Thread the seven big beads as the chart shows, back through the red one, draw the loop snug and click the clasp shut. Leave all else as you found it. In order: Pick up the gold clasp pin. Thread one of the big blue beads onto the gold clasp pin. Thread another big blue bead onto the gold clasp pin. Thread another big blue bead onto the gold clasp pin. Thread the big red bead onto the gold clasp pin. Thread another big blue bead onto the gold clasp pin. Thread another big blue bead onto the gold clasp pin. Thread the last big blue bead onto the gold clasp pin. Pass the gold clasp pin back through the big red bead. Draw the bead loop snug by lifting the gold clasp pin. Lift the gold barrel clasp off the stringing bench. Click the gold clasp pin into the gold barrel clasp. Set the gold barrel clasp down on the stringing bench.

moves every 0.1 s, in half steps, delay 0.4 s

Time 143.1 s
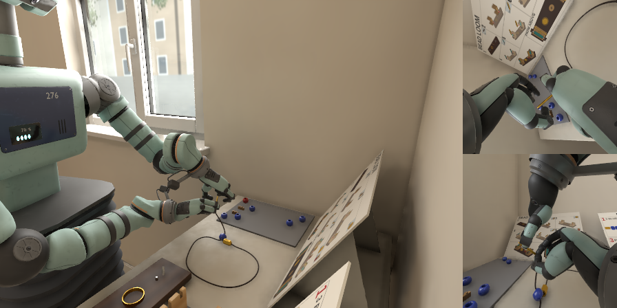C516 R490591415579543544561446443000t514534590i516544592m505538553e409574344 L491586421498589546401490514016t514481591i514440592m505463562e442570468

R498498497 L585526517498512497500
R493498495500502500500 L597536526495512496500
R485496490502504499500 L598536528494514494500
R482494485501504497500 L597536526494514494500
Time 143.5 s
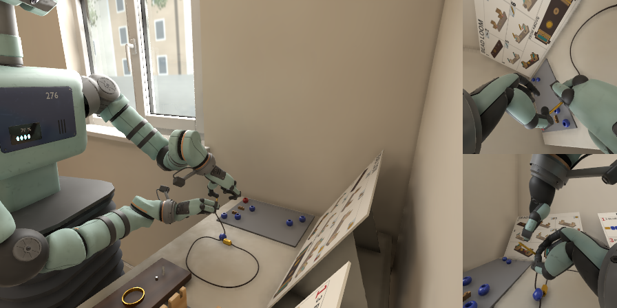C516 R490591415579543544561446443000t514534590i516544592m505538553e409574344 L497584420500589546402491517016t514481591i514440592m505463562e445567468

R482494485501504497500 L596536524496514493500
R483496486502506499500 L596536524496514493500
R486496487502504499500 L594536525495514496500
R487496489501504497500 L586534523497514495500
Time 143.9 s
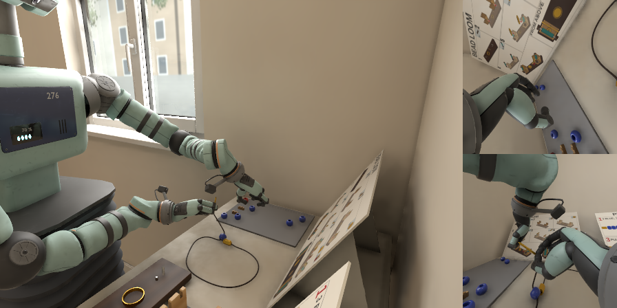C516 R488591413580543543560446441000t514534590i516544592m505538553e407575343 L518593425506590544403494525016t514481591i514440592m505463562e455555476

R488498491 L572528519497512495500
R492496493502502499500 L540514510497508495500
hold
L497498499
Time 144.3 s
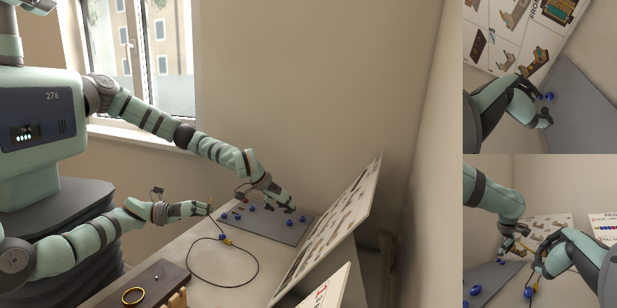C516 R485590410582541540557445439000t514534590i516544592m505538553e404577341 L542602431514590541407498536016t514481591i514440592m505463562e461548471

hold
hold
L497516499t500499500
L495534498t500497499i500503499
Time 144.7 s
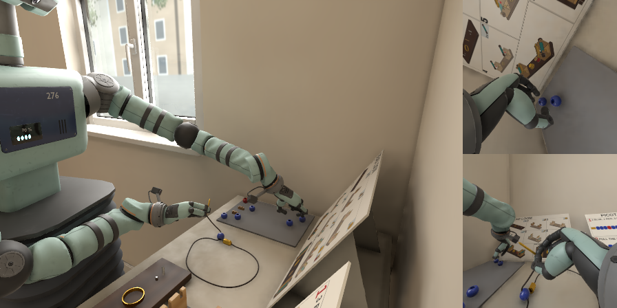C516 R484590409582541539557446438000t514534590i516544592m505538553e403577341 L548604432517590539408500539016t514481591i514440592m505463562e462547468

L495534498t500498500i500502500
L497524499t500496499i501504499
L496512497t500501500i500500501
Lt500501500i500499500
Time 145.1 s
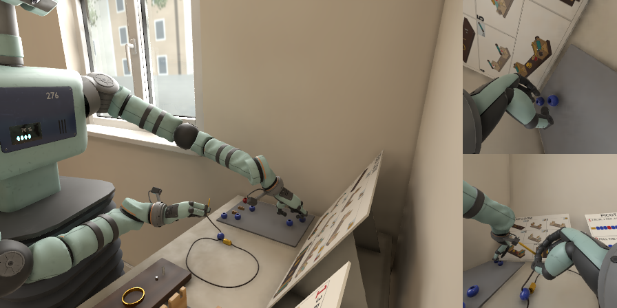C516 R484590409582541539557446438000t514534590i516544592m505538553e403577341 L548607432517591539408500539016t514480591i514440592m505463562e461547467

hold
hold
hold
hold
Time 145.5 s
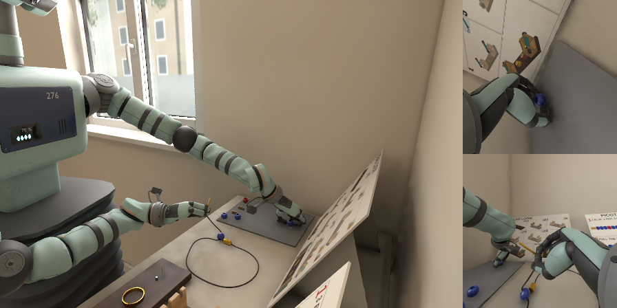C516 R484590409582541539557446438000t514534590i516544592m505538553e403577341 L547613432517590539408500539013t514479590i514442591m505463562e461549465

L498494501
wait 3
L499474498e506484503
L501458497501500502500e509480509
L501488497e505492493
R497498499 L499526498
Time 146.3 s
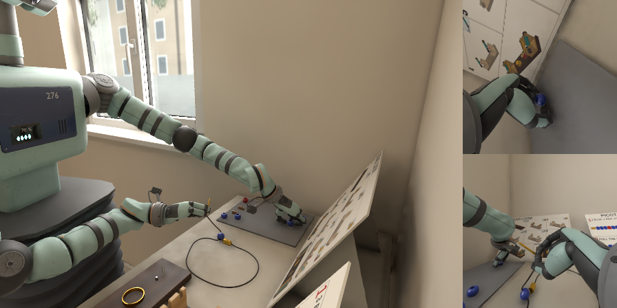C516 R484590409582541539557446438000t514534590i516544592m505538553e403577341 L547612432517591539408500539014t514479590i514442591m505463562e461549465

L497522499
L497506499
hold
hold
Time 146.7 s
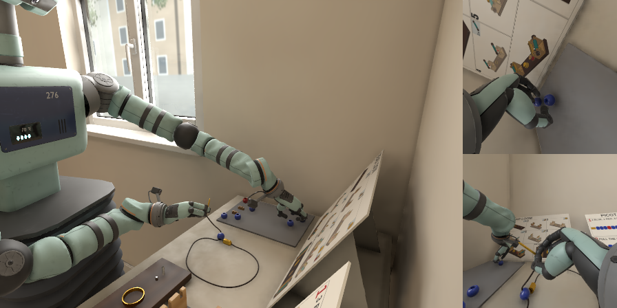C516 R484590409582541539557446438000t514534590i516544592m505538553e403577341 L548610432516591539408500539014t514479590i514442591m505463562e462548464

Lt500497500i500502500
Lt500495500i500505500
hold
Li501505500
Lt500501499i500501499
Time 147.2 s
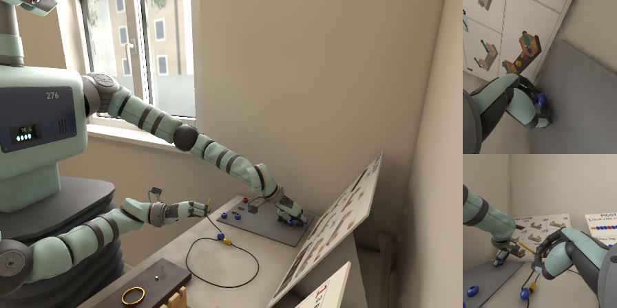C516 R484590409582541539557446438000t514534590i516544592m505538553e403577341 L548612432516591539408500539014t514479590i514442591m505463562e462548463

Lt500499498i500503498m500500499
L495492498t501496498i501504498m500500497
L489468497497498499500
L478444498494496501500t501495499i501505499m500500497
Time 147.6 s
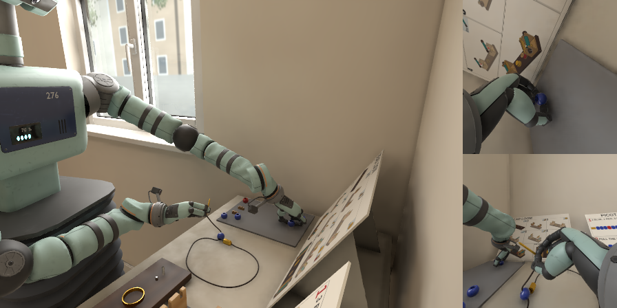C516 R484590409582541539557446438000t514534590i516544592m505538553e403577341 L548613432516591539408499539009t514476591i515446592m505463562e462548463

L452442497485494506500t501495499m500500497
L426446495474490510500
L413450496467488511500t501494498i501506498m500500497
Rt503510494m500500499 L408454496467488511500e467506573
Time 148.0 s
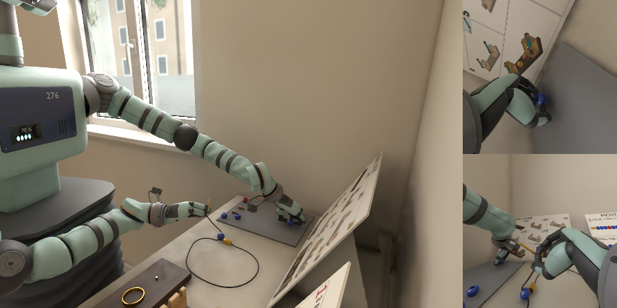C516 R484590409582541539557446438000t514534590i516544592m505538553e403577341 L547608432516591538408500538008t514475590i515447591m505463559e461548469

L408456494468486513500m500500498
L407456493467486514500m500500498
L407456493467488514500
L405456494467488514500
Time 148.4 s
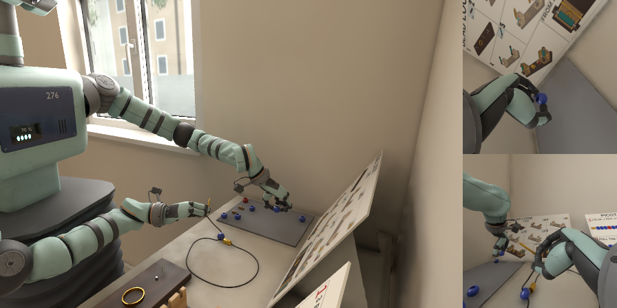C516 R484590410582541539557446438000t515534590i516544592m505538553e403577341 L531598431508598520405501531007t515475590i515448591m505463556e455550486

L405458494466486512500
L407458493466486512500
L412462490467488514500
L419472486467488514500
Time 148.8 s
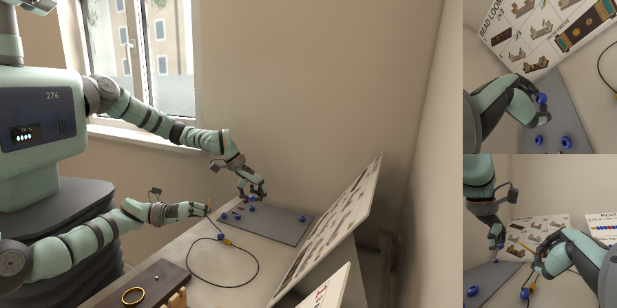C516 R484590409582541539557446438000t515533591i516544592m505538552e403577341 L514590429499600499403499523007t515475590i515448591m505463554e448550496

L441494473470490512500
L463514463475492509500
L482514471485494506500
hold
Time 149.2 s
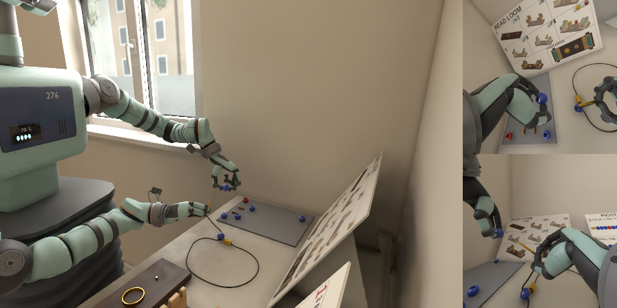C516 R484590410582541539557446438000t515533591i516544592m505538552e403577341 L494581427492596474401495514007t515475590i515448591m505463553e439550507

L498498497498500501500
hold
hold
hold
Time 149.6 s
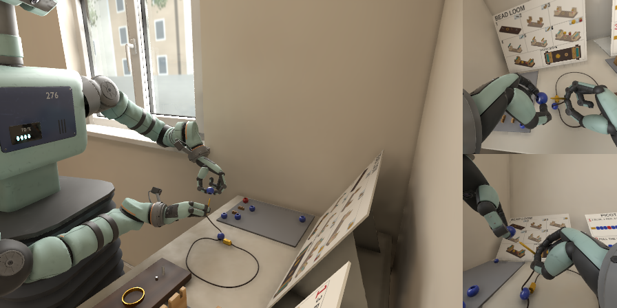C516 R484590409582541539557446438000t516533591i516544592m505538552e403577341 L485582421488589457401491509007t515475590i515448591m505463553e433556507

hold
L497498499
hold
L499498498
hold
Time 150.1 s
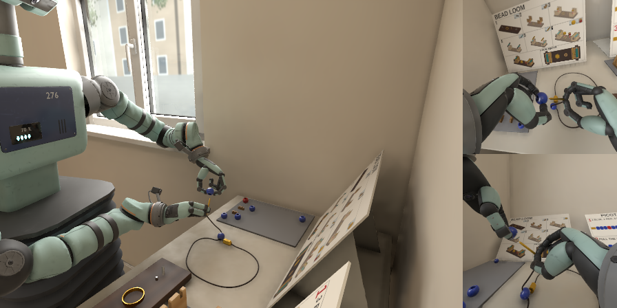C516 R484590410582541539557446438000t516533591i516544592m505538552e403577341 L485582421487589456401490509007t515475590i515448591m505463553e433556507

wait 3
L499504494504502503500
L500512488505506504500
L499516482
L495516478
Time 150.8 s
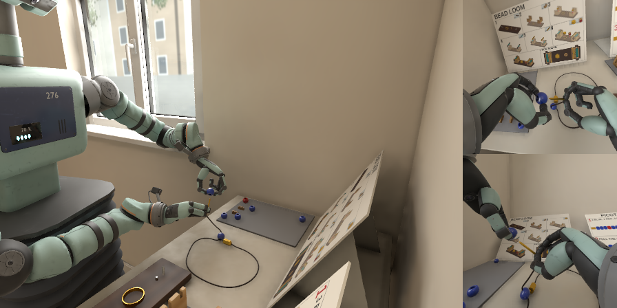C516 R484590409582541539557446438000t516533591i516544592m505538552e403577341 L485583421487589456401490509007t515475590i515448591m505463553e433556507

L491518475
L491516475
L493508483
hold
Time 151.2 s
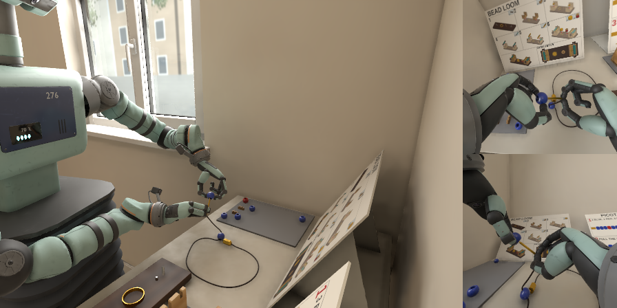C516 R484590409582541539557446438000t516533591i516544592m505538552e403577341 L485586418484590458401488511007t515475590i515448591m505463553e435558504

hold
hold
L499498498503500498500t500497499i500503498
L499496498508500498500t501500500i500501500
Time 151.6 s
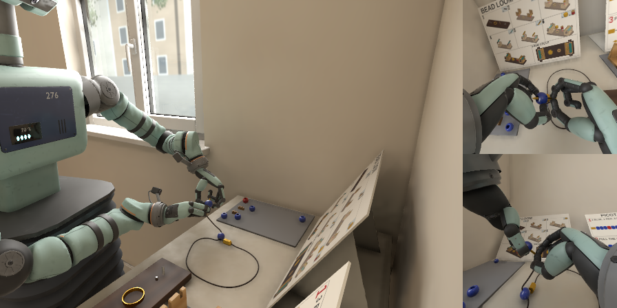C516 R484590409582541539557446438000t516533591i516544592m505538552e403577341 L484589414485590458401488511007t515475590i515448591m505463553e435561501

L499494498521502497500t500501500i500499500
L498494497532506496500t500502500i500498500
L497494495537506496500t499503500
L498494497538506495500t499503501i500498500
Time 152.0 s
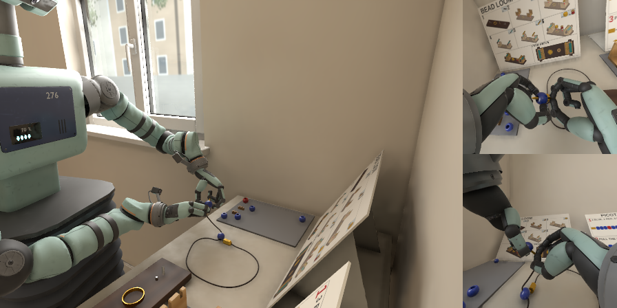C516 R484590410582541539557446438000t516533591i516544592m505538552e403577341 L484589414485590459401489511007t515475590i515447591m505463553e435561501

L498494497540506494500t499503500i500497500
L498492497538506495500t500501500i500498500
L498492497538506495500
L498492497538506495500
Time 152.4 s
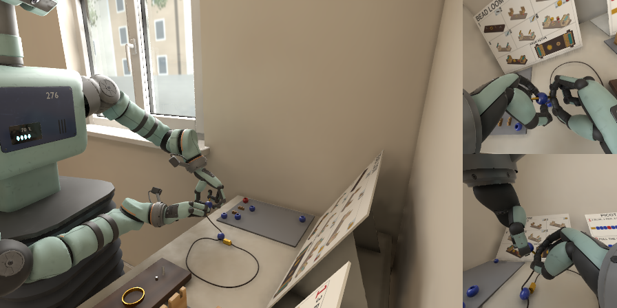C516 R484590409582541539557446438000t516533590i516544592m505538552e403577341 L484589415487598482401489512011t515478590i515445592m505463553e444558494

L500490496538506495500
L500490496538506495500
L498490497540506494500i500499500m500500503e528484455
L498490497536506494500m500500505e533468461
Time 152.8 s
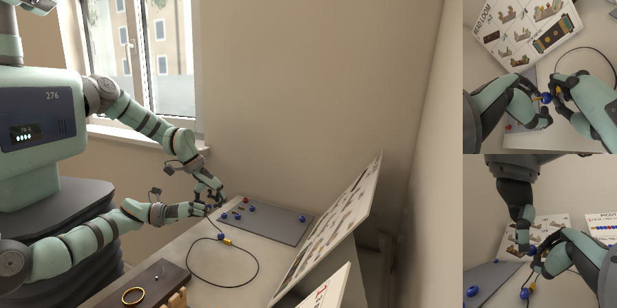C516 R484590409582541539557446438000t516533591i516544592m505538552e403577341 L485588416491599511401490513014t514479590i515443592m505463553e451556485

L499492498522504495500m500501506e524472477
Li499500500m500500505
Lm500500504
hold
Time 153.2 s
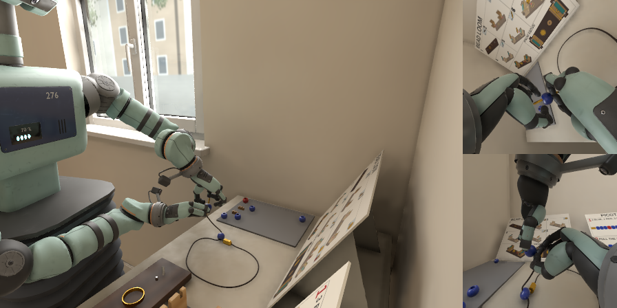C516 R484590409582541539557446438000t516533591i516544592m505538552e403577341 L485587416496593536402490515014t514479590i515443592m505463554e455554477

hold
Lm500500501
L498494497t500495500i500505500
L496492497e510488497
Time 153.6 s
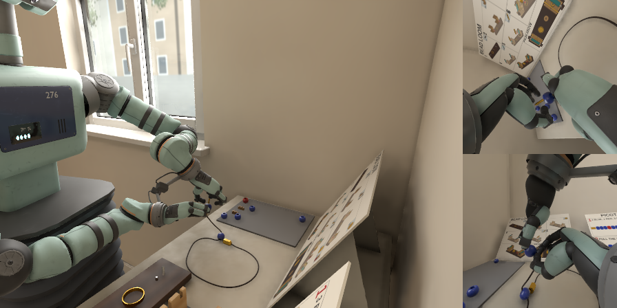C516 R484590409582541539557446438000t516533591i516544592m505538552e403577341 L485586416499589545402491516014t514479590i514442592m505464561e458550474

Rt500510495i502490493 L496492497i501505500e511484499
Li501505500
Lt500499500i501505500
Lt500498500i500505500
Lt500497500i500505500
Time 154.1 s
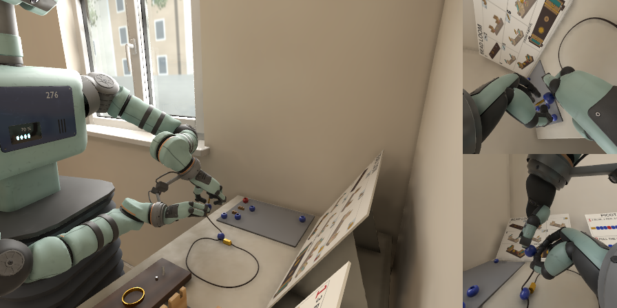C516 R484590409582541539557446438000t516533591i516544592m505538552e403577341 L485586416499589545402491516008t514475591i515446592m505464562e460548474

Lt500497500i500505500
Lt500496500i501505499
Lt500496500
Lt500496500i500500499
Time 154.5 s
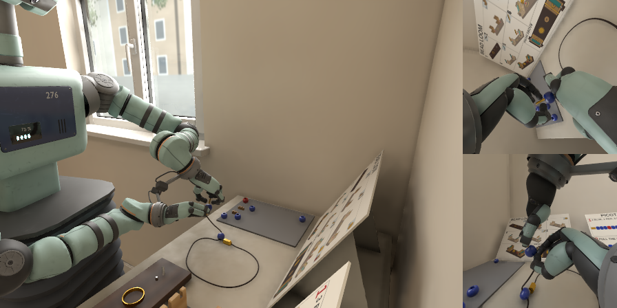C516 R484590409582541539557446438000t516533591i516544592m505538552e403577341 L485585416499589545402491516003t514473591i515452592m505464562e460548474

Lt500499499i500502499
Lt501496497i501506497m500500498
Lt501492495i502510494m500500497
Lt501491494i502510493
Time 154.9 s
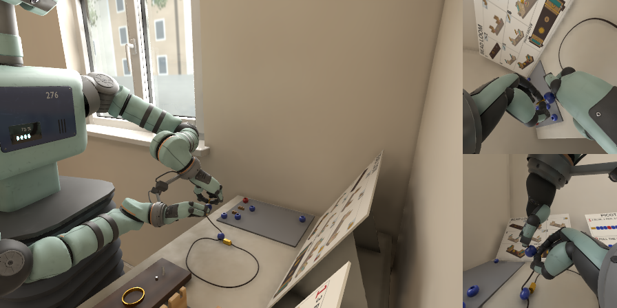C516 R484590409582541539557446438000t516533591i516544592m505538552e403577341 L485585416499589545402491516000t514469591i516455592m505464562e460548474

Lt501490495i502510494m500500497
Lt501493496i501508495
Lt501494498i501507497m500500497
hold
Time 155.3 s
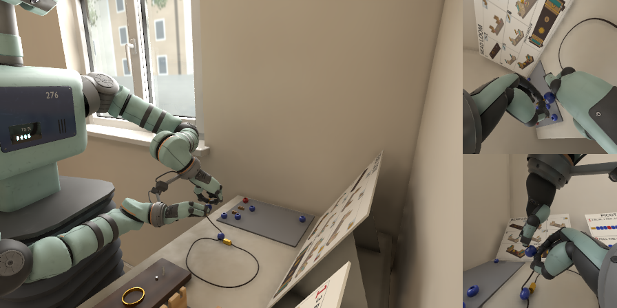C516 R484590409582541539557446438000t516533591i516544592m505538552e403577341 L485585416499589545402491516000t515468590i516457591m505464560e460548474

Lt501496498i501506497m500500497
Li501505497
L496496500t500497498m500500498
Lt500496498m500499498
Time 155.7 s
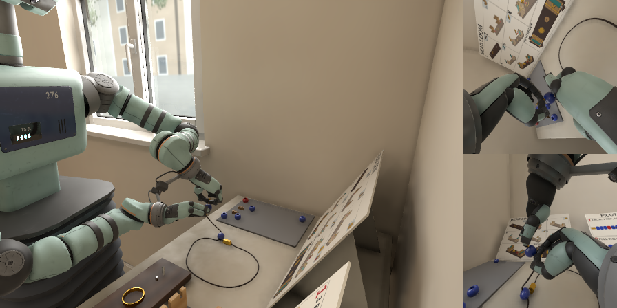C516 R484590409582541539557446438000t516533591i516544592m505538552e403577341 L485585416499589545402491516000t515468590i516457592m505463557e460548474

hold
hold
Rt500505497i501494496
Rt501500500i500499500
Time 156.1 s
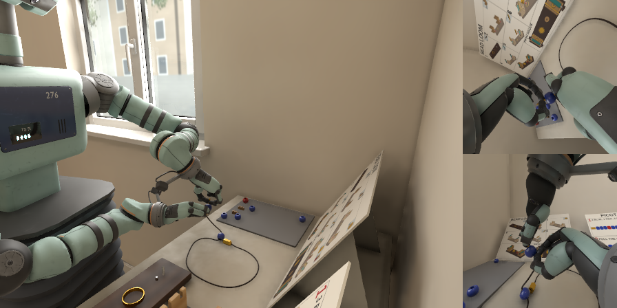C516 R484590409582541539557446438000t516533591i516544592m505538552e403577341 L485585416499589545402491516000t515468590i517457592m505463554e460548474

Rt500499500i500501500
Rt500498500i500502500
Rt500498500i500503500
Rt500497500i500503500
Rt500491501i499509500m500499504
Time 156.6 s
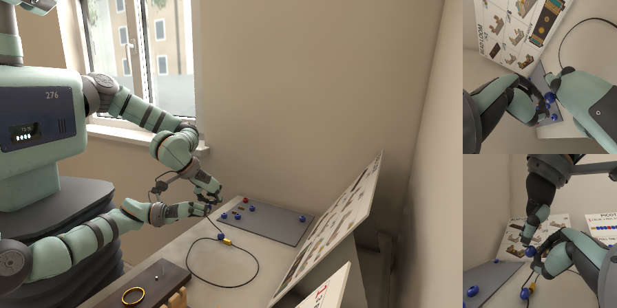C516 R484590409582541539557446438000t516532591i516544592m505538552e403577341 L485585416499589545402491516000t515468590i517457592m505462553e460548474

Rt498484499i498513499m500499505
Rt497483499i498513499m500500505
Rt498491500m500500505
Rt500499500m500500505
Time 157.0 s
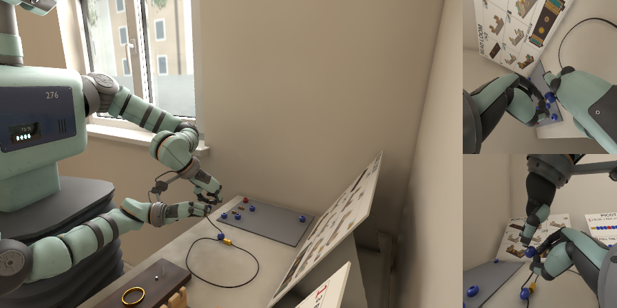C516 R484590409582541539557446438000t516530591i516548592m505538552e403577341 L485585416499589545402491516000t515468590i517457592m505462553e460548474

Rt501503500
Rt500503499
Rt500502500
Rm500500501
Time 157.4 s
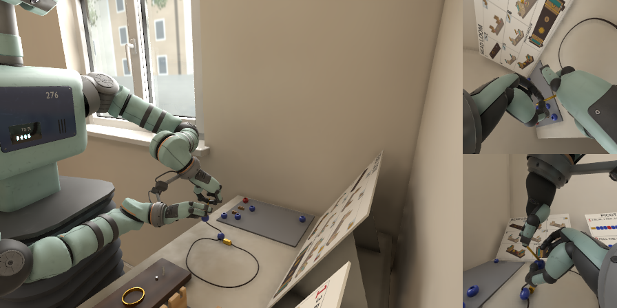C516 R484590409582541539557446438023t513514591i514561591m505537559e403577341 L485585416499589545402491516000t515468590i517457592m505462553e460548474

hold
hold
hold
hold
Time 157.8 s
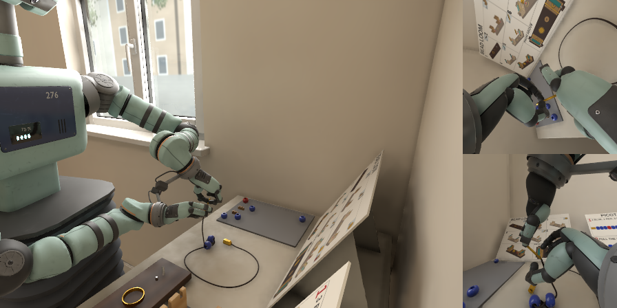C516 R484590409582541539557446438020t514517590i514562591m505537562e403577341 L485585416499589545402491516000t515468590i517457592m505462553e460548474

hold
R494498501502510499500t500503500i500496501
R492498502504522500500t500505500e487508542
R490498503506528499500i500495500e491504549
R490498503504526500500i501495500e496498546
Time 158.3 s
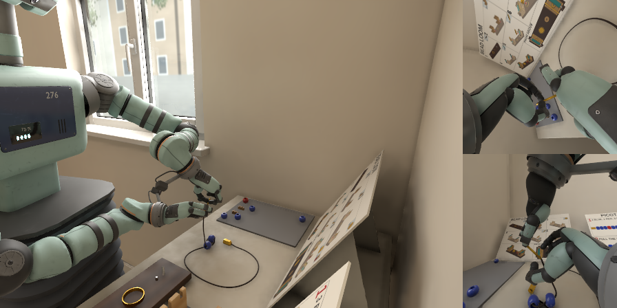C516 R484590409582541539557446438020t514517591i514562591m505537563e403577341 L485585416499589545402491516000t515468590i517457592m505462553e460548474

R494496501503516501500i501494500 L497496499
Rt501502500i501495500
Rt501502500i501495500
Rt500503500i500495500
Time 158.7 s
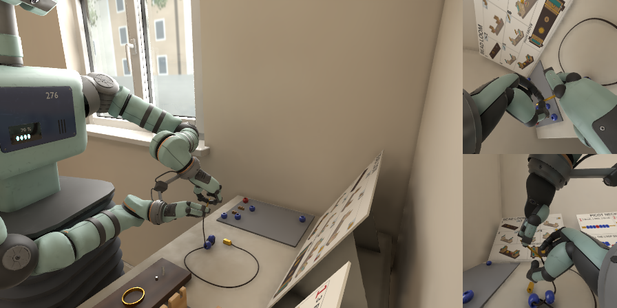C516 R483591410588539527546448428013t514521591i514557592m505537563e401578350 L485585416499589545402491516000t515468590i517457592m505462553e460548474

Rt500503500i500495500
Rt500504500i500495500
Ri501495500
Rt500503499i501495499
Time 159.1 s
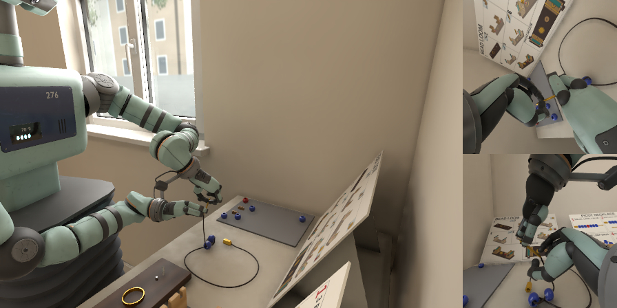C516 R483590410589540524543448426008t515524591i515551592m505537563e400578352 L485585416499589545402491516000t515468590i517457592m505462553e460548474

Rt500504499
Rt500504500
Rt500502500i499500500
Rt500502498i500496497m500500499 Lt502496499
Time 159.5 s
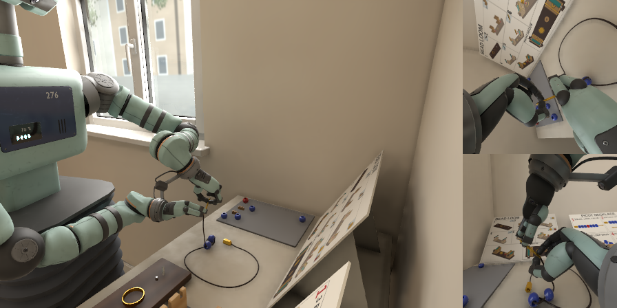C516 R483590410589540524543448426002t515527591i516546592m506537563e400578352 L485585416499589545402491516000t515468590i517457592m505462553e460548474

Rm500500498
Rt500503498i501495497m500500497
hold
Rt501504499i501495498m500500497
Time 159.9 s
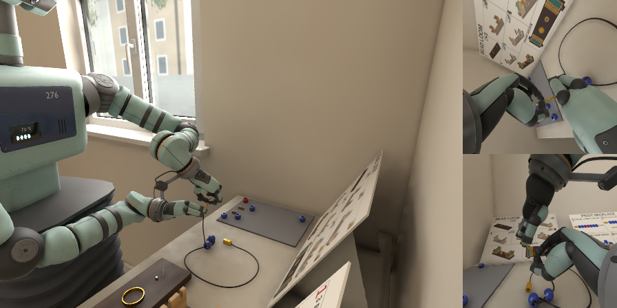C516 R483590410589540524543448426000t515530591i516544592m506537563e400578352 L485585416499589545402491516000t514469590i517457592m505462553e460548474

Rt501505498
Rt500506498i501494497m500500498
Rt500507497i501493496m500500498
hold
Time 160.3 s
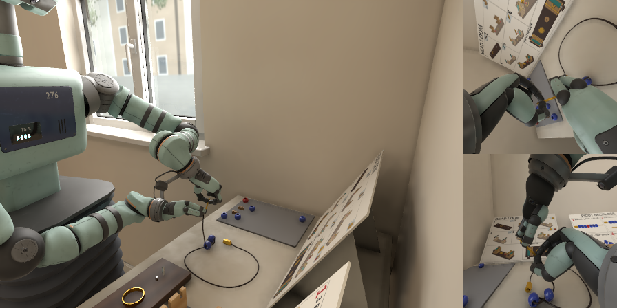C516 R483590410589540524543448426000t515530590i516542591m506537560e400578352 L485585416499589545402491516000t515469591i517458592m505462553e460548474

Rt501508496i502492494m500500498 Lt501497498i500503498
Lt500499500i500501500e506490499
Rt501509495i502490493m500501498 Lt500501500i500499500
Li500498500
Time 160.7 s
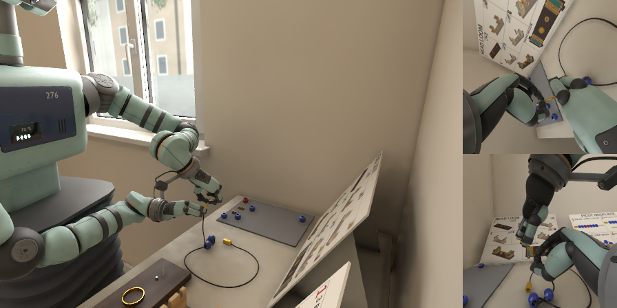C516 R483590410589540524543448426000t515531590i517542592m506537557e400578352 L485585416499589545402491516000t515469591i517458591m505462553e460548474

Lt500502500i500497500
Rt502510495i503489492m500500499 Lt500503500i500497500
Lt500508501i499491500m500501503
Lt499512500i498486500m500501506
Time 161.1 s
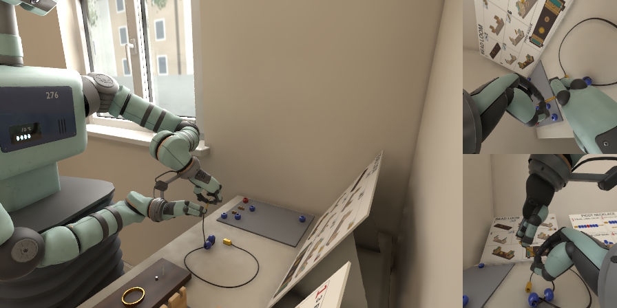C516 R483590410589540524543448426000t514531590i516542592m506537555e400578352 L485585416499589545402491516000t515470591i517457592m505462553e460547474

Lt499509499i498488500m500501506
Lt499504499m500500505
Lt500500499m500500504
hold
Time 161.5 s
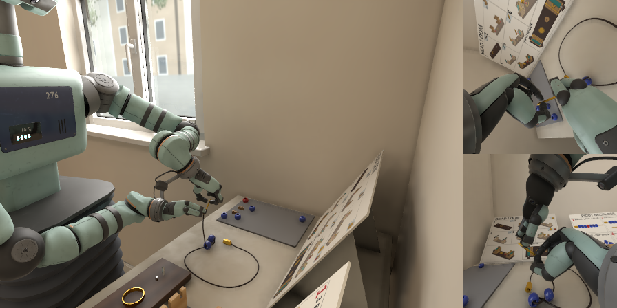C516 R483590410589540524543448426000t515531590i516542592m506538554e400578352 L485585416499589545402491516003t515473591i516452592m505463554e460547474

hold
L498494497e508486498
L499488498500502500500e512480500
L503480501500508500500
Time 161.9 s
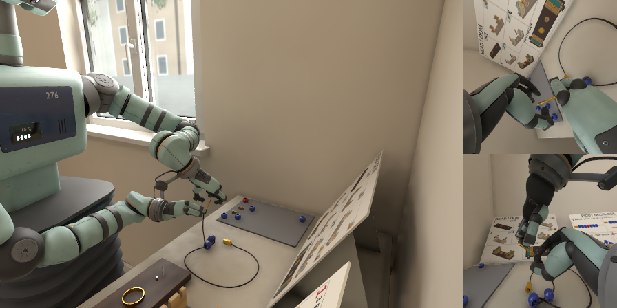C516 R483590410589540524543448426000t515531590i516542592m506538554e400578352 L485585416499589545402491516016t514481590i514441592m505464561e460547474

L507490512499514498500
L512516537496524497500
R497496499499498498500 L513540557495532496500
R497496495499490498500 L515548565497536495500
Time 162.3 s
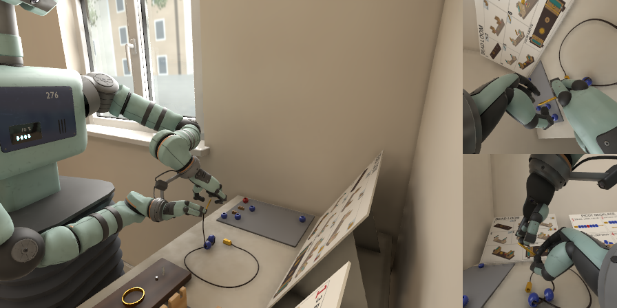C516 R483590410589540524543448426000t515531590i516542592m506538554e400578352 L485584416499589545402491516016t514481590i514441592m505464562e462544474

R498498488497484499500 L517548564497538495500
R497496483497482499500 L518548561495538496500
R496496484496482500500 L517546559495536496500
R497496486496480500500e505494456 L514544558495534496500
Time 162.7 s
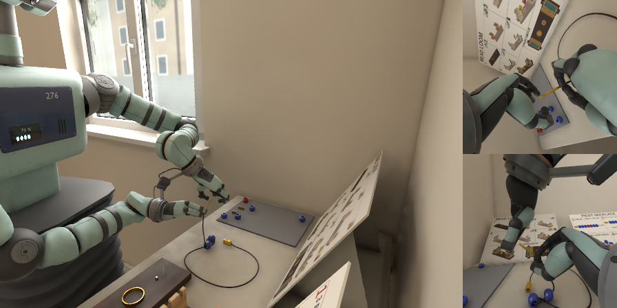C516 R483590410589539524543448426000t515531590i516542592m506538554e401578351 L488588423508590542406493533016t514481590i514441592m505464562e457546486

R497496490497484499500e499498466 L510534547495528496500
Re497500483 L504516523
R498498497500498500500 L498504505500504500500
hold
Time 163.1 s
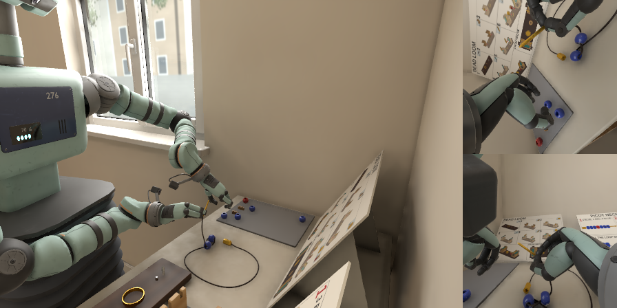C516 R482590407585540534552446434000t515531590i516542592m506538554e402578341 L493599437522591536418497558016t514481590i514441592m505464562e448540505

L498496497
hold
hold
L499496498
